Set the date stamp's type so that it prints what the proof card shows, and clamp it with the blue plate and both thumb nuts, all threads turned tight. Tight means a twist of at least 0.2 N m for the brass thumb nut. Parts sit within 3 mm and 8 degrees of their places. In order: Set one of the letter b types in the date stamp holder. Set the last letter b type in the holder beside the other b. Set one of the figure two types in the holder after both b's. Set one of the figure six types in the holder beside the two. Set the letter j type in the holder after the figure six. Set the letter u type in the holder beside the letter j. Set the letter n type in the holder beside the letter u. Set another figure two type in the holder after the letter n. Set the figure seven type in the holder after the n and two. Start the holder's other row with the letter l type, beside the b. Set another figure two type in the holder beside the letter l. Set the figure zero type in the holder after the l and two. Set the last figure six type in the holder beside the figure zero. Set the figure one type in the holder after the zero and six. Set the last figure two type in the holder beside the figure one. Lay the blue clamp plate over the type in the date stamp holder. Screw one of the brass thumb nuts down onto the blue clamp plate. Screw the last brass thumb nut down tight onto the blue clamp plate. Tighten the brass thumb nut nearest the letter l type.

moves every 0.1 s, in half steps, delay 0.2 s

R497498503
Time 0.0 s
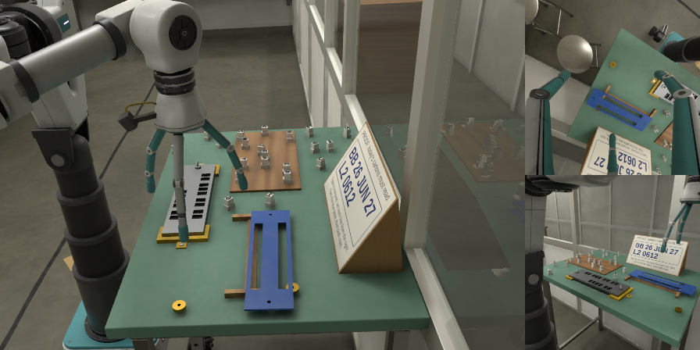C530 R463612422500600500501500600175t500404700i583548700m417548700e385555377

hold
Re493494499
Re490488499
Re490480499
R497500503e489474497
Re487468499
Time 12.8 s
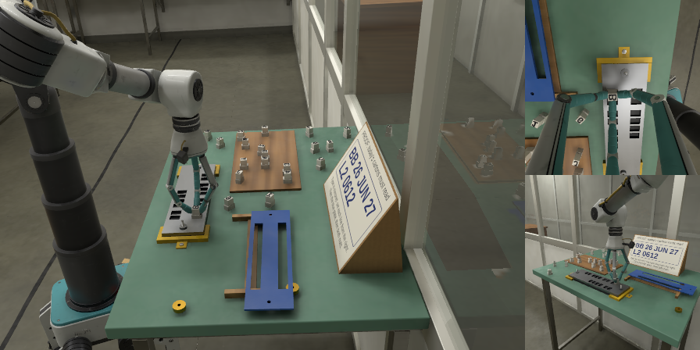C530 R450659487498600495414501551011t500486699i513507699m494503696e407541424

R497498503
hold
Rt501509497i491489495m502498499
Rt500502499i498497499m501500500
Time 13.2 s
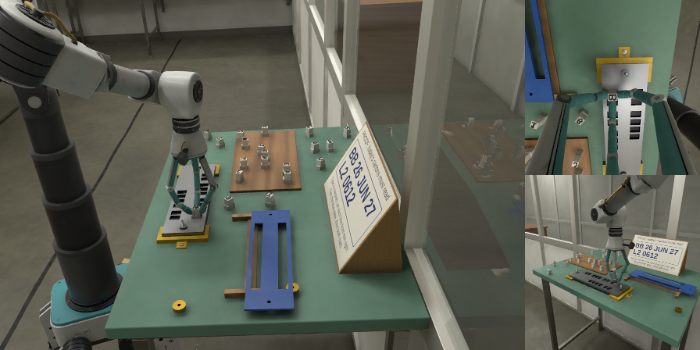C530 R450659487499600495414501551011t500485699i513507698m494503696e407541424

R497498500t500499500i501500500m499500500
Rt500499500i501501500m499501500
Rt500498500i501501500m498501500
Rt500498500i502501500m497501500
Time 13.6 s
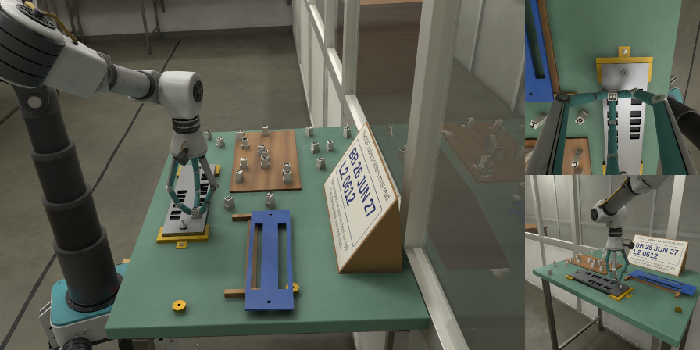C530 R450659487499600495414501551014t500484699i515508699m493504697e407541424

Rt500497500m497501500
Rt500499500m496502501
R497492503t500499500m494504501
R497474503i501501500m494504502
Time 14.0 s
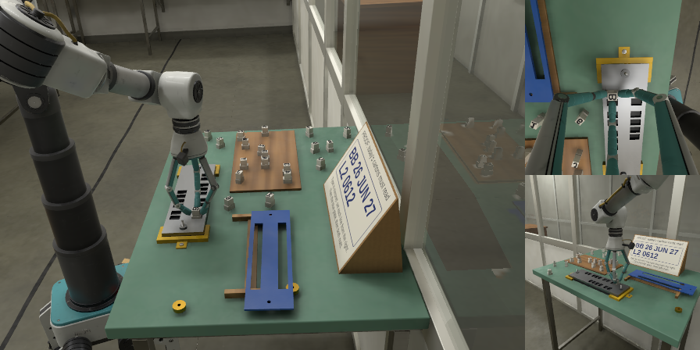C530 R450659487499600495414501551020t500481699i516509699m490505697e407541424

R497460509500498500500t500498501i502501501m494504502
R496456524500494500500
R494464550500486500500
R492478584501476501500t500499500m499501500e545512526
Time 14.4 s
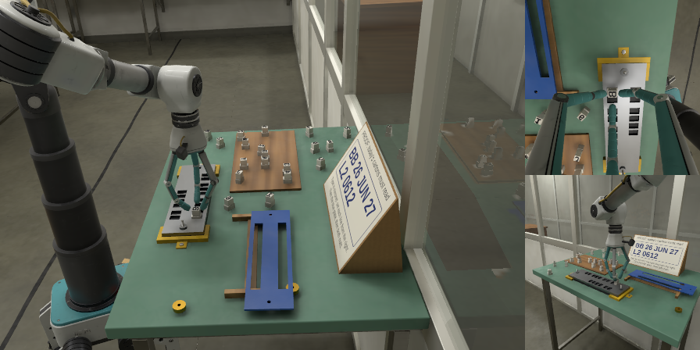C530 R450655488499600495413501550028t500479699i518510699m483510699e407540423

R490490615501468501500
R490494639501462501500
R487496650501458501500
R486498657501456501500
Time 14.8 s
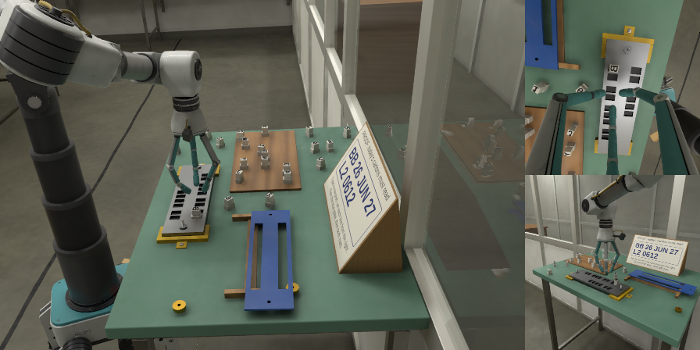C530 R449652500499600496408500539030t500478700i519511700m482511699e414543428

R486498657503456500500
R485498659503456500500
R486498657503456500500e581532621
R486498657503456500500e574526628
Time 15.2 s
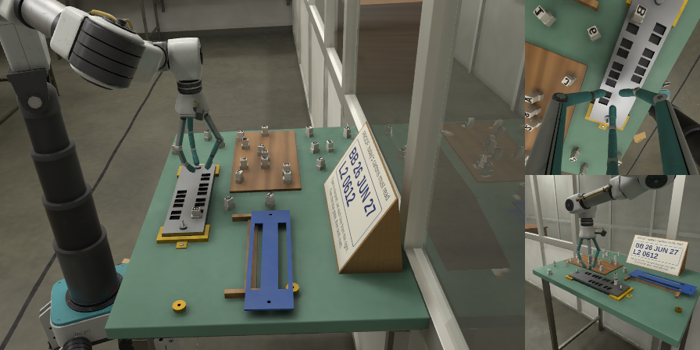C530 R447652531499600496401499511031t500478700i519511700m482511699e431551445

R486498657503456500500e566520634
R486496657503458500500
R486496657503458500500
R485498656503456500500
